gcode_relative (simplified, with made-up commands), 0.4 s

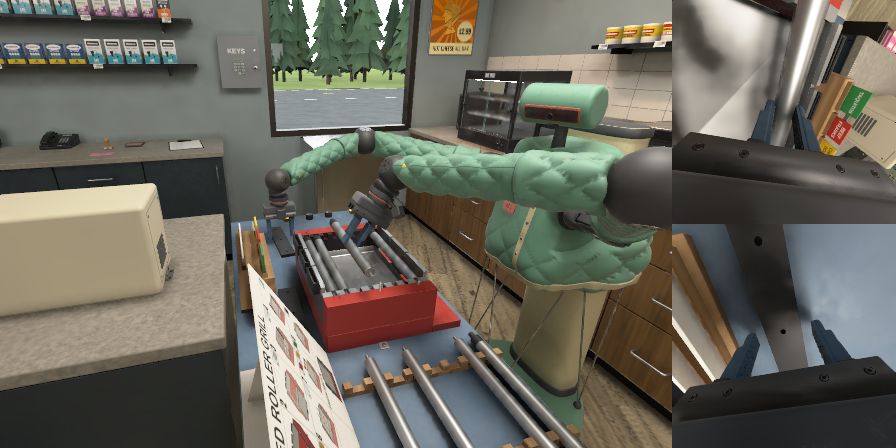R 890 -351 33, 0 1 -100, -100 -7 0, 70. L 763 90 193, 55 0 -83, 83 -1 55, 24. Base. Camera 1038 898 613, -26 -88 -40, -96 28 0

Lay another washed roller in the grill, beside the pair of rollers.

T1 G91 G1 X0.1 Y-0.1 Z-0.1
T2 G91 G1 X11.1 Y-32.8 Z-40.5 A-0.2 B-2.5 C-0.2 S0.1
